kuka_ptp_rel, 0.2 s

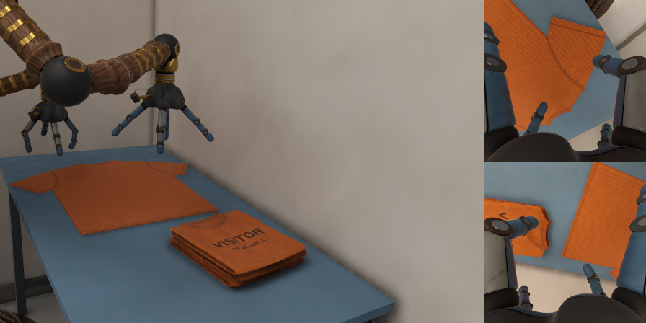R joints 65 53 -89 108 55 -101 -22, 609 -314 1098, 0 1 -100, 48 88 0, 134, tips 0 -80 179, 146 0 157, 0 74 179, -146 0 157. L joints 5 -18 -2 124 -1 -106 -3, 392 252 944, 0 0 -100, -100 0 0, 134, tips 0 80 179, 145 0 159, 0 -73 179, -146 0 158. Torso joints 614. Base. Camera 21 -1631 1489, 53 79 -30, 84 -54 7

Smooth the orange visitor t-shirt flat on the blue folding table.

R: PTP_REL {A1 1.22, A2 -0.04, A3 -1.66, A4 1.10, A5 -0.16, A6 0.72, A7 7.54}
R: GRIP(123.8)
R: SET_thumb({thumb_x 0.0, thumb_y 5.1, thumb_z 0.0})
R: SET_middle({middle_x 0.0, middle_y -5.1, middle_z 0.0})
L: PTP_REL {A1 0.01, A2 -0.54, A3 0.05, A4 0.01, A5 -0.01, A6 0.53, A7 -0.05}
L: GRIP(123.8)
L: SET_thumb({thumb_x 0.0, thumb_y -5.1, thumb_z 0.0})
L: SET_middle({middle_x 0.0, middle_y 3.3, middle_z 0.0})
